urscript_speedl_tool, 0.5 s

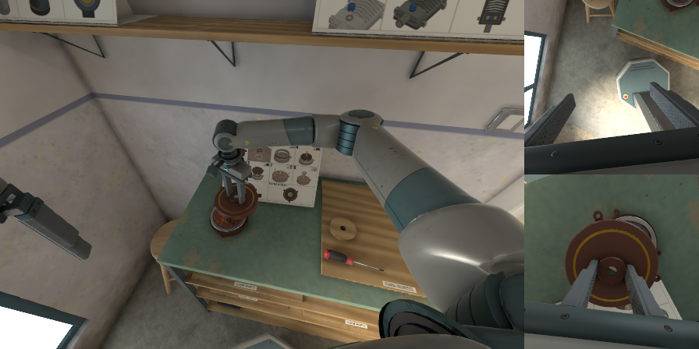R -94 567 460, 0 100 0, -81 0 59, 47. L -358 315 122, 0 100 0, 96 0 29, 128. Base. Camera 1592, 0 70 71, 100 0 0

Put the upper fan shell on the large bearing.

speedl(in_tool([0.021, 0.041, 0.081, 0.00, 0.01, -0.09]), a=5) # right
rq_move(181) # right
speedl(in_tool([0.000, 0.000, 0.000, 0.00, 0.00, 0.00]), a=5) # left
rq_move(0) # left
set_base([0.000, 0.000, 0.000])
